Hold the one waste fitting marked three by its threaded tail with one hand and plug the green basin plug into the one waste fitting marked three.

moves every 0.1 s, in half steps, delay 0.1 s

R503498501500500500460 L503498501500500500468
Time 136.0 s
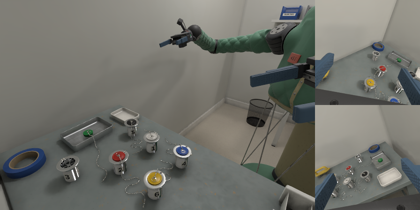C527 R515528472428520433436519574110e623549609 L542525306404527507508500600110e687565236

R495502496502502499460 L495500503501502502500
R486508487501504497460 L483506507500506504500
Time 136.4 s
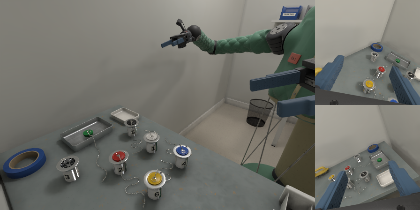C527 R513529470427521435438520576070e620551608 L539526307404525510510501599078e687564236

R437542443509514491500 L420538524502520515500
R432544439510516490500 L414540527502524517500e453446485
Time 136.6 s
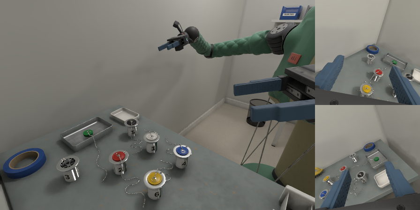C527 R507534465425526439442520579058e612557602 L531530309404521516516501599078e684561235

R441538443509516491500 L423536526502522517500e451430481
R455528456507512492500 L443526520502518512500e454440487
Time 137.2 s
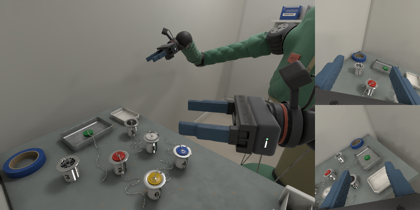C527 R491544451421536451454518587058e589570583 L512540315406508534534503594078e672550232

R454532459507512492500 L441528521502516512500
R452532458507512492500 L439528522502518512500
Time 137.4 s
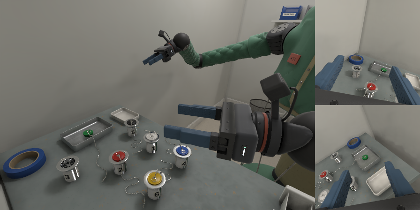C527 R487547446420539455458517589058e584572577 L506543316408504539539503592078e667554233

R457526464505510493500 L449524519500516509500
R466522468506510494500 L457518517499514507500
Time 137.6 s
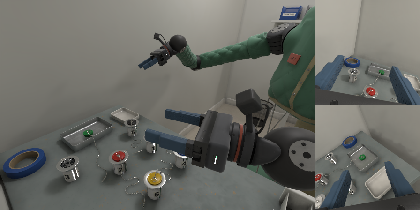C527 R481551442420543459462516591058e579573571 L499546318410500545545504589078e660557234

R470518471506510494500 L461518517499512507500
R467518470504508495500 L460518515499512507500
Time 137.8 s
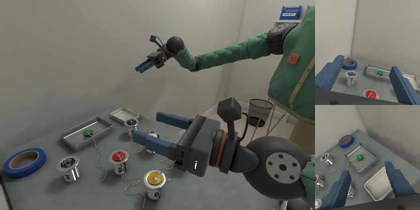C527 R478553438419546463465514593058e574574565 L494548320413498549549506587078e655556235

R468522472504508495500 L460520515500512504500
R472520474504508495500e472514449 L464518513499512503500
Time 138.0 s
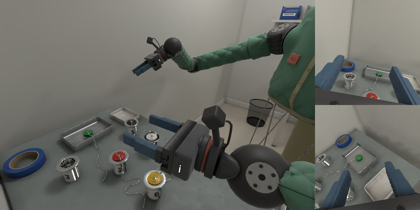C527 R474556435419548465468514594058e571575560 L489551321415496553552507585078e650554235

R474516478504508495500e473512451 L468516513498510501500e448470508
R475516475504506495500 L468514513496510502500e448480510
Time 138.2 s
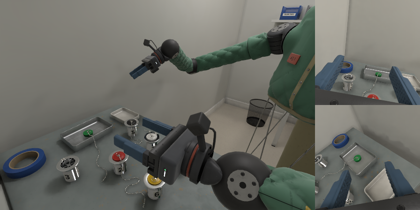C527 R471558432419550469471513595058e568576556 L485553322417496556556507583078e646551236

R475516475504506495500 L468518516496510500500e446488514
R468518472504508495500 L461520517495512498500e438482516
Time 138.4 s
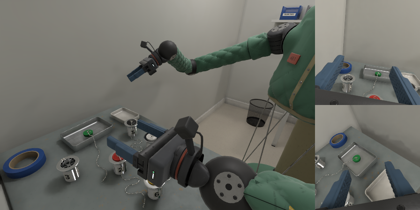C527 R468560429419552471473512596058e566576552 L482555323419496559559509581078e641549236

R464522467503510494500 L454524516493514495500e428472519
R463526466505510493500 L451526515492514493500e427474522
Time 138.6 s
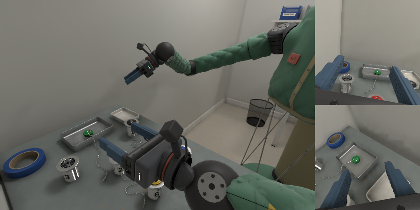C527 R464563426420554474476510597058e563577547 L477557325422498563562510578078e636547237

R459526463506510494500 L451528518491516491500e423474526
R453530455508512493500 L452532520486516487500e422470529
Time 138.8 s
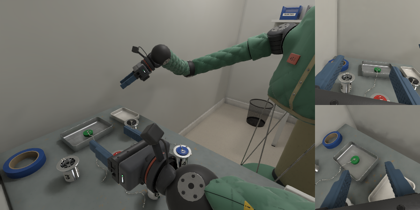C527 R460566422420556479480509598058e560577541 L472561326426502567567510574078e630544239

R445536450509514491500 L449532519483516482500e414458534
R440542442508514489500 L451532518478516478500e411452538
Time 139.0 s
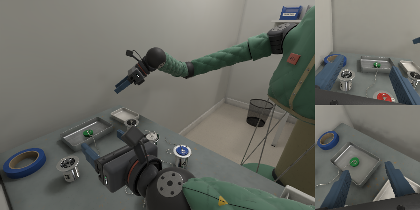C527 R454570417421559484485507599058e556577534 L466565328430509571572510569078e623541241

R435548440508516489500 L453532514477516474500e411448542
R434554438507514492500 L458530514476516472500e410442548
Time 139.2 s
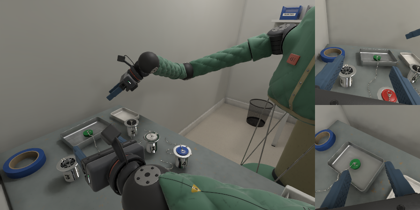C527 R448575411423563489490505599058e552576524 L461569330436520574577509564078e615535244

R437560439506512494500 L458532514475514471500e409442555
R443564447504508495500 L449544515476512472500e398460568
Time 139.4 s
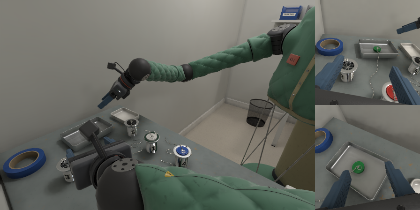C527 R441581404425565495495502600058e549576513 L456573331443532576581506558078e607529248

R450562450504504498500 L437556519478512476500
R463558466502502499500 L435572520483510482500
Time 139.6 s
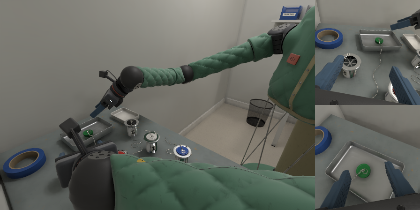C527 R435588398426567498498500600058e547575503 L450578332450543575584502554078e599523253

R476536477 L437566519490506490500
R491516489 L455554513
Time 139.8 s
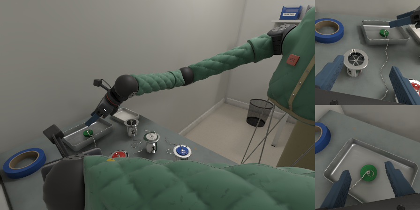C527 R431594394426567499499500600058e546576496 L443586334456550574586500551078e589523261

L472534511497500499500
L487516505
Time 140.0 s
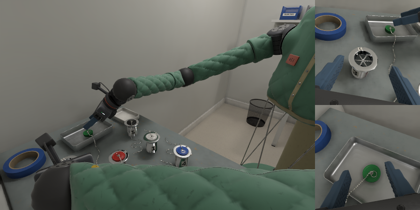C527 R430596393426567499499500600058e546576494 L438591334457551574586500551078e583526266

hold
R501498502
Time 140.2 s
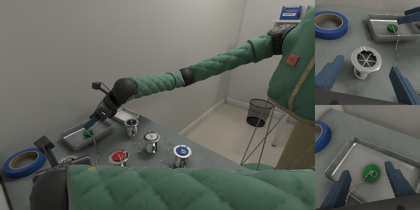C527 R430595393426567499499500600058e546576494 L437592335457551574586500551078e581528268

hold
hold
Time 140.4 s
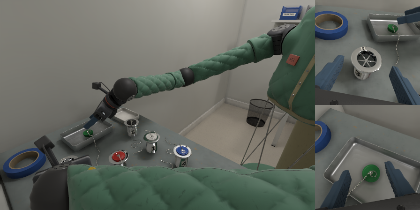C527 R430595393426567499499500600058e546577494 L437592335456551574586500551078e581528268

hold
R504494503 L504494503
R504492503 L505492502
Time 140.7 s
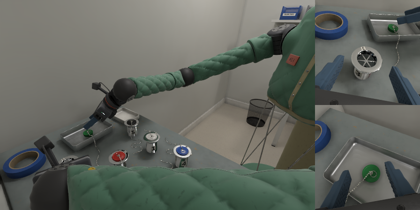C527 R430596393426567499499500600058e546577494 L437593335456551574586500551078e581528268

R504492503
hold
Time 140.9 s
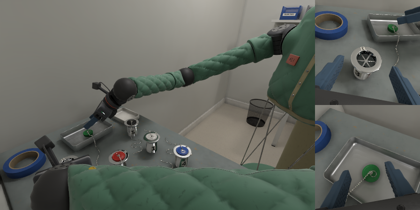C527 R430595393426567499499500600058e546577494 L437592335456551574586500551078e581528268

hold
hold
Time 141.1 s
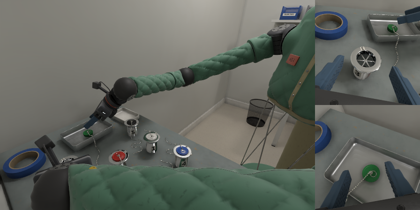C527 R430595393426567499499500600058e546576495 L437592335456551574586500551078e582528268

R496508502 L499506507
R492520502 L495520512
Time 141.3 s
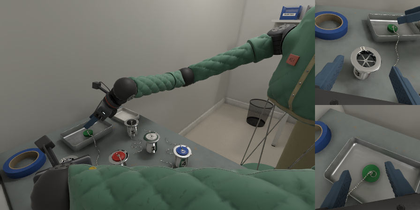C527 R430595393426567499498500600058e546576494 L437592335456551574586500551078e582528268

R486532503 L490542519
R484536504 L486552524500498500500
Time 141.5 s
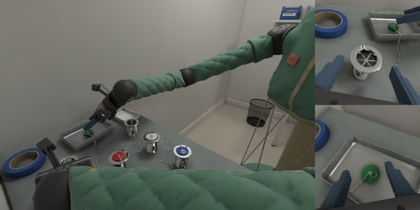C527 R429598393426567499498500600058e547577494 L436596336456551574586500551078e581529269

R488530502 L487550526
R494520501 L489536522
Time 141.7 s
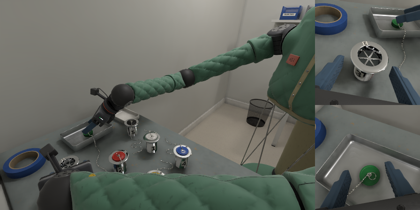C527 R427603394426567499499500600058e547578493 L434602339456551574586500551078e578533272

R498514501 L491524521
R498512501 L493516520
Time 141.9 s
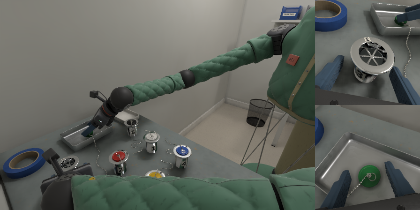C527 R426605393426567499499500600058e547579492 L433606341456551574586500551078e577536274

R499508503
R501500502 L500502504
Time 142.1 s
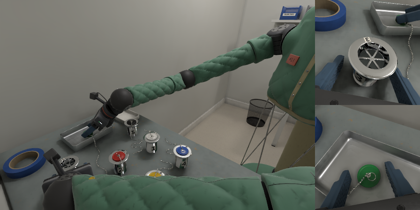C527 R426606393426567499499500600058e547579492 L432608343456551574586500551078e575538276

hold
R503494501500500500460 L502496504498500501460
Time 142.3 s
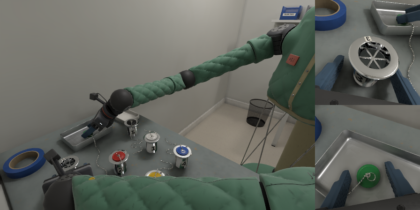C527 R426607394426567499499500600058e548579492 L432608343456551574586500552078e575538276

R503496501500500500460 L502494504498500501460
R503496501498500501460 L504494503500500500460
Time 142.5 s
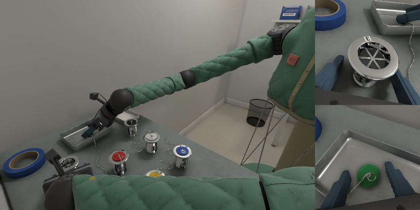C527 R426606394426567499499500600058e548579492 L432608343456552573586500551078e575538276

L503496501500500500460
R501498502500500500461 L503496501500500500460
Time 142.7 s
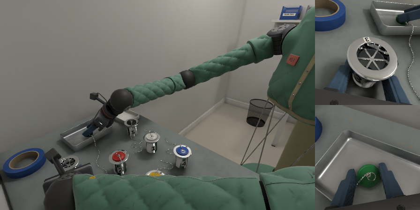C527 R426606393425567499499500600038e548580492 L432608343456551574586500551041e575538276

L501496502500500500490
L501496502500500500490
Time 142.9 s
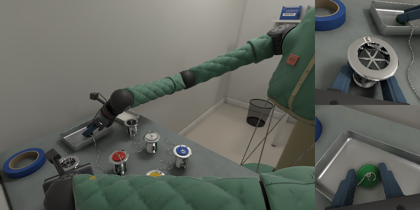C527 R426606393426567499499500600038e548580492 L432608343456551574586500551041e575538276

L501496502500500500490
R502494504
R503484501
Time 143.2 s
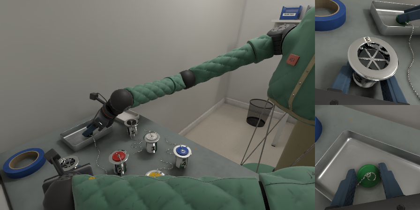C527 R426606393426567499499500600038e548579492 L432608343456551574586500551041e575538276

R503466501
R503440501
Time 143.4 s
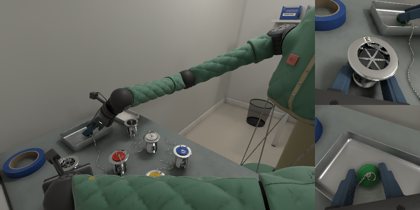C527 R426605393426567499499500600038e547579492 L432608343456551574586500551041e575538276

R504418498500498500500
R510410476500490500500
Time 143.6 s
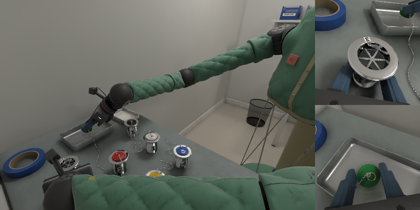C527 R426598393426567499498500600039e547577492 L432608343456551574586500551041e575538276

R518420454500478500500
R525450434500470500500
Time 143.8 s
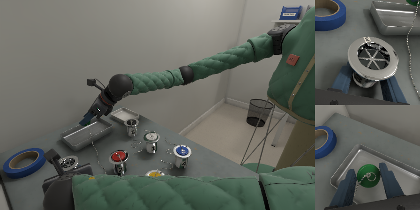C527 R427589390426567495493500600039e545573492 L432608343456551574586500551041e575538276

R529480425500466500500
R532492416498462501500
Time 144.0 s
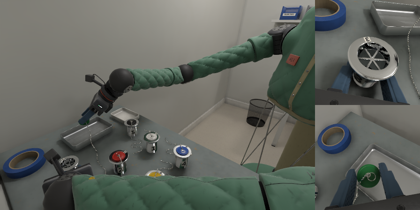C527 R430586383427567487482500598038e544571491 L432608343456551574586500551041e575538276

R531494419498462501500
R532496421500462500500
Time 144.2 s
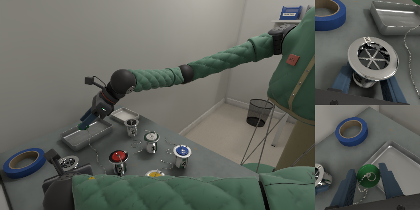C527 R433585374429567477469500595038e544570489 L432608343456551574586500551041e575538276

R533496420500462500500
R532494418498462501500
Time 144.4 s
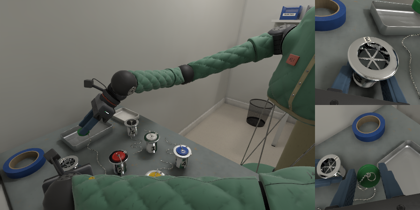C527 R436585365433567468457499590038e543570487 L432608343456551574586500551041e575538276

R528496418498464501500
R502498417499470498500
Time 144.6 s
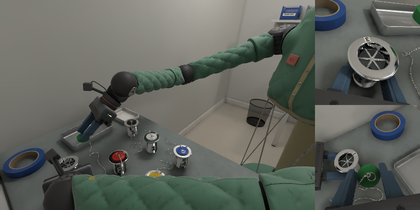C527 R439585357438567459445500583038e543569484 L432608343456551574586500551041e575538276

R478498419499480498500
R467502436500490500500 L503496501
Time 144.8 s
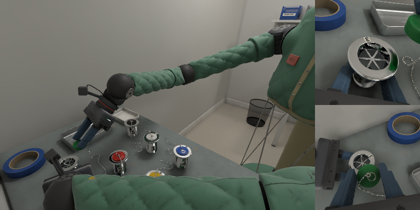C527 R438586348443567453437500577038e543568478 L432608343456551574586500551041e575538276

R470508462
R480516484
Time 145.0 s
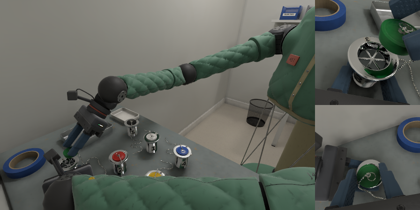C527 R435586341444567452435500576038e542564470 L432608343456551574586500551041e575538276

R492518498 L502496504
R500510500
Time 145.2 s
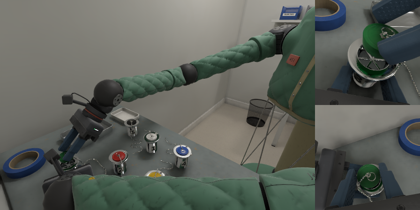C527 R432589340444567452435500576038e543564466 L432608343456551574586500551041e575538276

hold
hold
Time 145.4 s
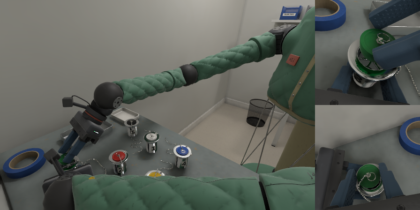C527 R432590339444567451435500576038e543564465 L432608343456551574586500551041e575538276

L503496501
hold
R504496503
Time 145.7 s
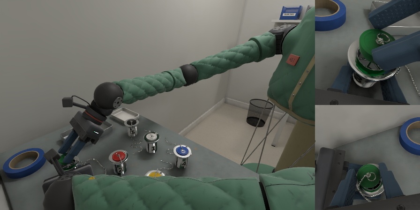C527 R432590339444567452435500576038e543564465 L432608343456551574586500551041e575538276

R503498501
R503504501
